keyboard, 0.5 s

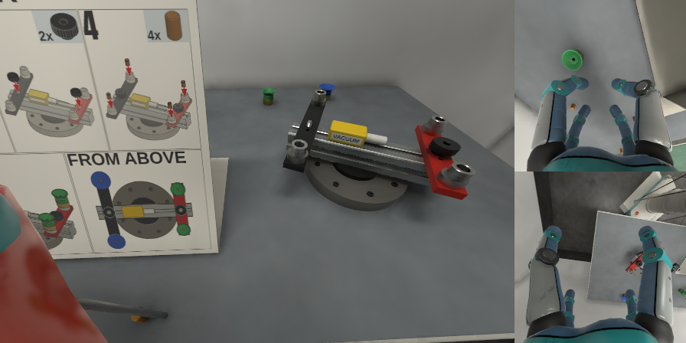R 489 -101 90, 0 100 0, -83 0 56, 126, tips 0 -73 123, 72 0 123, 0 72 123, -72 0 123. L -256 152 394, 0 100 1, 34 0 -94, 48, tips 0 30 123, 31 0 123, 0 -31 123, -30 0 123. Base. Head 34 46. Camera 258, 0 72 70, 100 0 0

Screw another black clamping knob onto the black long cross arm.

L> a113 f10 s23 q19
